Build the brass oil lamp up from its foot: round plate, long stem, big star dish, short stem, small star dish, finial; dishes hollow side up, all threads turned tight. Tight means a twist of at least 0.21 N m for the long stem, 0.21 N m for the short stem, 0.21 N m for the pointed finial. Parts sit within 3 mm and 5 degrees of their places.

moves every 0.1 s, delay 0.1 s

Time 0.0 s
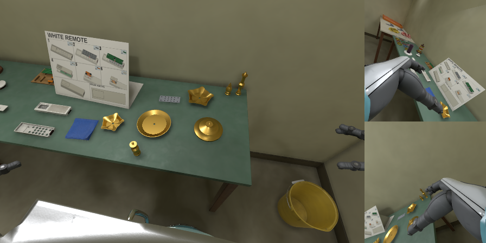C554 R595593300416525549551504586096t515488623i521606624m504606625e579609205 L386600296539530587592494461096t515512623i521394624m504394625e368525266 E511554

hold
R500503500e502501497 L500503500
R500509500e506504493 L500509500e499508498
R500517500e509510490 L500516500e499515498
R500523501e508515490 L500523500e499522499
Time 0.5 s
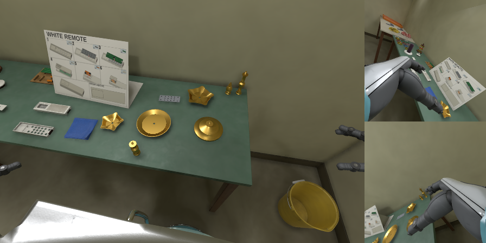C554 R595594300416525549551504586096t515488623i521606624m504606625e580607203 L386600295539530587592494461096t515512623i521394624m504394625e368525265 E511554

R500528501e506516491 L500528501e499527500
R500525500e504516493 L500525501e500524502
R500522499e504516495 L500521500e500521503
R500519500e504516496 L500519500e501520504
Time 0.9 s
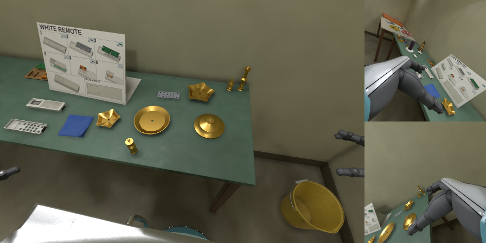C554 R595595297416525549551504586096t515488623i521606624m504606625e583605197 L385602293539530587592494461096t515512623i521394624m504394625e367526262 E511554

R500520500e504516496 L500520500e501521504
R500520500e504516496 L500520500e501521504
R500516500e506515496 L500517499e502518505
R500508500e507510496 L500509499e502511505
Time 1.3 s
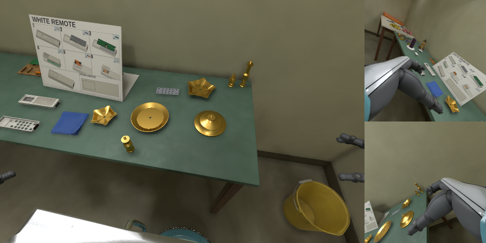C554 R594595294416525549551504586096t515488623i521606624m504606625e584602192 L385601290539530587592494461096t515512623i521394624m504394625e366526261 E511554

R500501499e504503497 Le501503502
Re501499498
hold
hold
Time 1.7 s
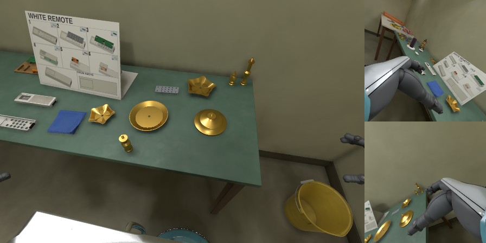C554 R594592293416525549551504586096t515488623i521606624m504606625e585602190 L385599289539530587592494461096t515512623i521394624m504394625e367526261 E511554

hold
L501501500
L505503501500501498500
L511507504500504496500
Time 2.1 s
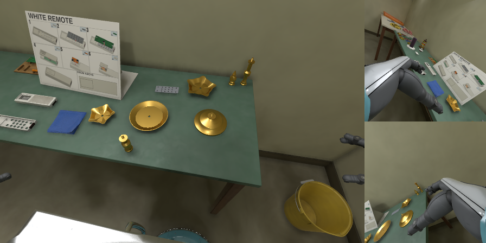C554 R594593293416525549551504586096t515488623i521606624m504606625e585602189 L385600289539530587592494461096t515512623i521394624m504394625e367526261 E511554

L519512507499506494500
L527516509499509491500
L536517511499512489500
L545518513499515488500
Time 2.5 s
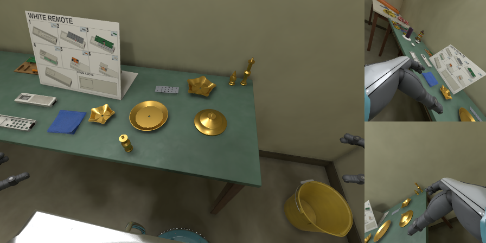C554 R594593293416525549551504586096t515488623i521606624m504606625e585602189 L395605292551526582586484451096t515512623i521394624m504394625e366530260 E511554

L554517514500518488500
L562515514502522488500
L570511513503525488500
L576506512505528490500
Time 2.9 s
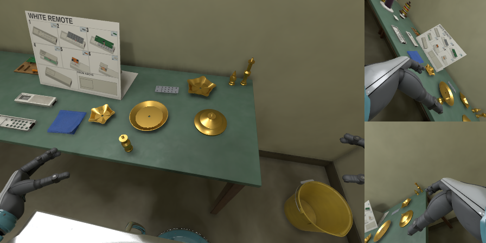C554 R594593293416525549551504586096t515488623i521606624m504606625e585602189 L420611297576513564565471429096t515512623i521394624m504394625e365540258 E511554

L580502509507531493500
L582498506510533496500e508536505
L582495503514534500500
L580493501517534504500
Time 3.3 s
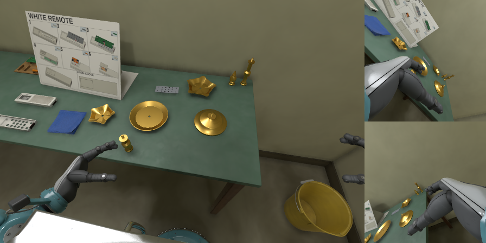C554 R594593293416525549551504586096t515488623i521606624m504606625e585602190 L455611299597499525524477406096t515512623i521394624m504394625e367556258 E511554

L575495499520532508500
L569496501523530512500
L563499506526527516500e524533522
L557501512528522519500e527531523
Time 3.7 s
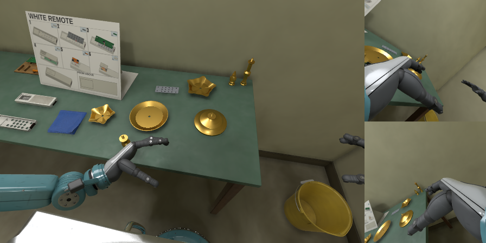C554 R594593293416525549551504586096t515488623i521606624m504606625e585602190 L487609298597512481480508402096t515512623i521394624m504394625e375571265 E511554

L550503520528517521500e530527526
R500500500 L544502529528512522500
L537500538528506523500
L531496543527501523500
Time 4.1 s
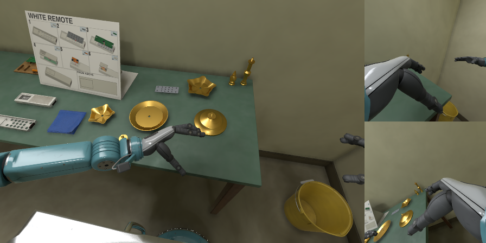C554 R594593293416525549551504586096t515488623i521606624m504606625e585602189 L507612307582550473452534419096t515512623i521394624m504394625e387582276 E511554

L523494546524497523500e533510524
L516491547520494522500
L511487548518491520500
L507482545516489517500
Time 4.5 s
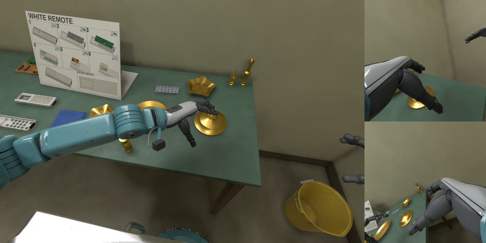C554 R594593293416525549551504586096t515488623i521606624m504606625e585602189 L515610328561579498443542430096t515512623i521394624m504394625e401587288 E511554

L503479542514488515500
L500477538513487513500
L498476533511487511500e524499513
L496476528509488509500e522499511
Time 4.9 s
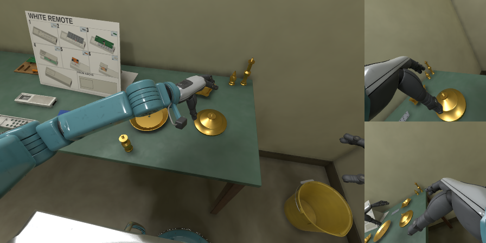C554 R594593293416525549551504586096t515488623i521606624m504606625e585602189 L515601346541588524446545429096t515512623i521394624m504394625e413586296 E511554

L496478522507489507500e518497510
L496481517506491506500e515496508
L496485513504493504500
L497490509503494503500
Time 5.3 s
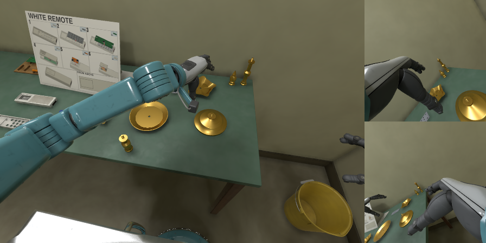C554 R594593293416525549551504586096t515488623i521606624m504606625e585602190 L513592356528589538452546425096t515512623i521394624m504394625e421585300 E511554

L498494505
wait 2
L500500500
hold
L500500499t500498501i500502501m500502500
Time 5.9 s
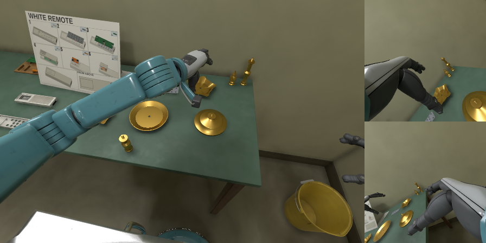C554 R594593293416525549551504586096t515488623i521606624m504606625e585602190 L512590358524588540454547424096t515512623i521394624m504394625e423584301 E511554

L495500492t500493501i500507501m500508500
L489500482t500489501i500511501m500512500
L484500474t500488500i500513500m500512500
L483501471t500488500i500511500m500512500
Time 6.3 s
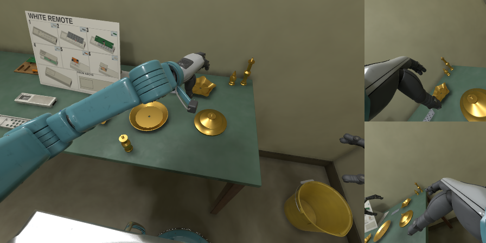C554 R594593293416525549551504586096t515488623i521606624m504606625e585602190 L509589353524588540454547425084t515503624i521404626m504403625e420585300 E511554

L485501474t500488500i500511500m500512500
L488500480t500486500i500512500m500512500
L493500489t500487500i500511500m500512500
Lt500489500i500512500m500512500
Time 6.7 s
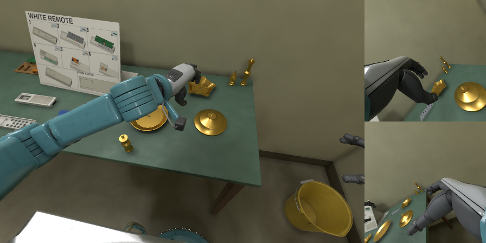C554 R594593293416525549551504586096t515488623i521606624m504606625e585602190 L503590343524588541454547425053t515487624i521419625m504418625e413587295 E511554

Lt500491500i500512500m500512500
Lt500491500i500508500m500510500
Lt500492500i500506500m500505500
Lt500497500m500503500 B502501503
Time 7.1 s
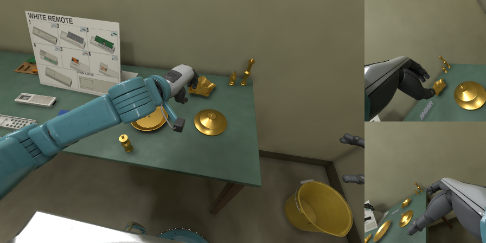C554 R594593293416525549551504586096t515488623i521606624m504606625e585602190 L503590342524588540454547424028t515476624i521432626m504432625e413587295 E511554

Lt500501500i500501500m500501500 B509504514
Lt500496499i500505499m500503499 B519509530
Lt500499500i500501500m500501500 B528515545
Lt500496499i500503499m500501499 B535519556
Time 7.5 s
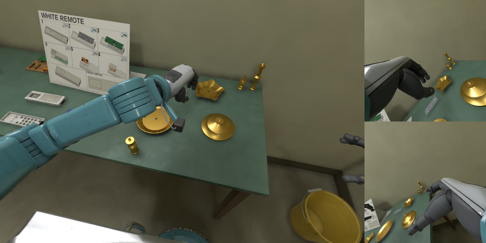C554 R594593293416525549551504586096t515488623i521606624m504606625e585602187 L503590343524588540454547425022t515472624i521436625m504435625e414587295 E511554

Lt500500501i500498500m500499500 B539521564
L500500500 B541522567
B539521564
B535519558
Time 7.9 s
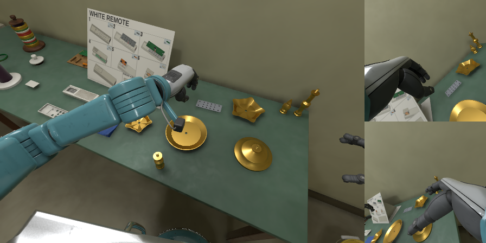C554 R594593293416525549551504586096t515488623i521606624m504606625e585602185 L503590342524588540454547424022t515472625i521435625m504435625e415587294 E511554

L500499499500499500500t500500499 B529516548
B521511534
B511505518
hold
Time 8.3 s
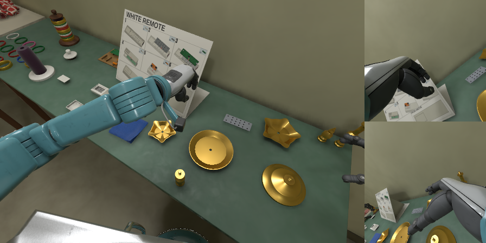C554 R594593293416525549551505586096t515488623i521606624m504606625e585602188 L503590342524588540455547424022t515472624i521435625m504434625e414587294 E511554

hold
hold
hold
hold
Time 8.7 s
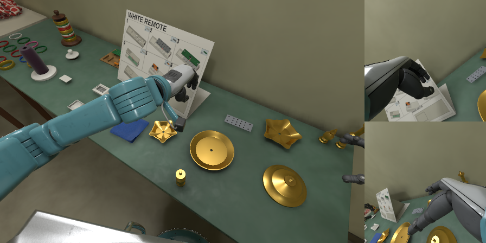C554 R594593293416525549551504586096t515488623i521606624m504606625e585602190 L503590342524588540455547424022t515472624i521435625m504434625e413587295 E511554

hold
R493499506494500498500t500502501i500498501m500497500 L498509492501506499500
R485499512488501496500t500508501i500492501m500492500 L496520484501512497500
R480498516485501494500t500511501i500489501m500488500 L494527478502515496500
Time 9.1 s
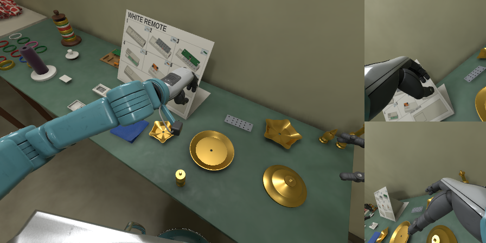C554 R592593294417530547551509585096t515489623i521604625m504605625e586601190 L503592340527588540451548427022t515472624i521435625m504434625e411587294 E511554

R478498518483501494500t500512500i500487500m500488500 L494530476502517496500
R478498520482502493500t500512500i500489500m500488500 L495532475502518495500
R478499520482502493500t500512500i500489500m500488500 L495532475503518495500
R477501519482502494500t500514500i500488500m500488500 L494531474504518495500
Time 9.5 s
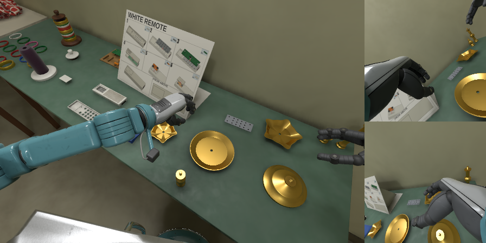C554 R583593302421548539555524580069t515505624i521588626m504589625e599596195 L501605330542584534438554442022t515472624i521435625m504434625e397587283 E511554

R477503519482502494500t500513500i500489500m500488500e525491548 L494531474504518494500
R478506520482503493500t500511500i500488500m500488500 L495532475504518494500
R478510521482503493500t500509500i500495500m500493500 L495530476505517494500
R478514520482503493500t500502500i500494500m500495500 L495524479505514495500
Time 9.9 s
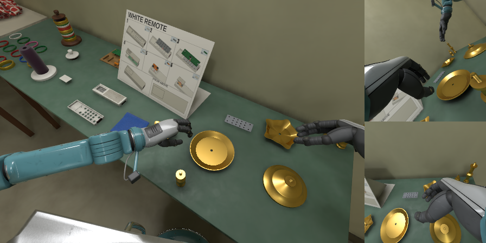C554 R573596310428564526560539570039t515519624i521574626m504574625e610592215 L499618319556578526430562464022t515472624i521435625m504434625e389585274 E511554

R477516520482503493500t500502500m500496500 L497518484503510496500
R476520520482503494500m500499500 L498511491501506498500
R476523521482503494500t501512498i500492498m500496499 L499505497501503499500
R475526521482503493500t500501500i500499500m500499500e480495548
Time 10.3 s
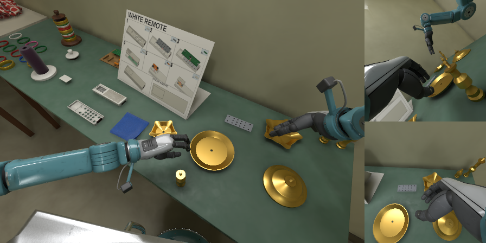C554 R564604318436576510567550554032t515523624i521569626m504570625e608591239 L498625313563575522430567475022t515472624i521435625m504434625e387585272 E511554

R475528520483503493500t500507499i500496499m500497499e484488545
R477530520483503493500t499496501i500504501m500501501e483485543
R478529519483503493500m500501500e480484541
R481523516486503494500e481484534
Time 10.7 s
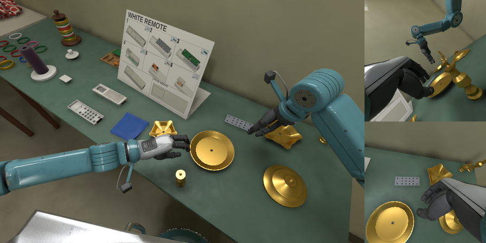C554 R554617326444582492575555537026t515527624i521567625m504568625e600587259 L498625313563574522430567476022t515472624i521435625m504434625e387585272 E511554

R486517512490502496500i500501500e484487525
R492511507495501497500e490493514
R496505503498501499500
hold
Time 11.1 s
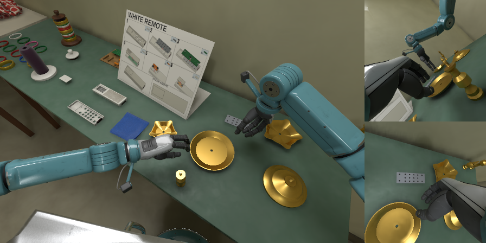C554 R549623330449584482579554528030t515524625i521569625m504569625e593582271 L498625313563574522430567476022t515472624i521435625m504434625e387585272 E511554

R500500500
hold
hold
L506506502
R499502500 L512513503
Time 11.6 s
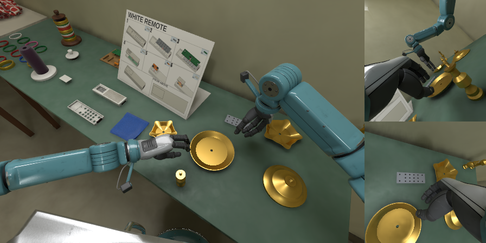C554 R549623330448584482579555527030t515524625i521569625m504569625e592582271 L498625313563574522430567476022t515472624i521435625m504434625e387585272 E511554

R494510498 L514515504
R489519495 L513514504
R487521495 L511513503
R488519496 L510512503
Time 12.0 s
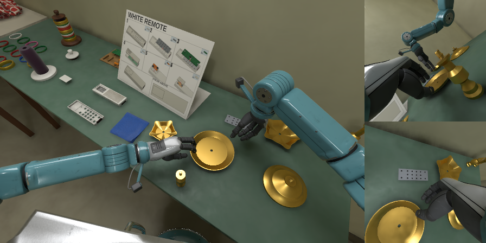C554 R546629329448584482579555527030t515524625i521569625m504569625e591584270 L504631315563574522430567476022t515472624i521435625m504434625e393590273 E511554

R489518496 L510511503
R491516496 L509510503t500498500i500502500m500502500
R493510497 L505507502t500496500i500504500m500504500
R496503499 L501504500t500501500
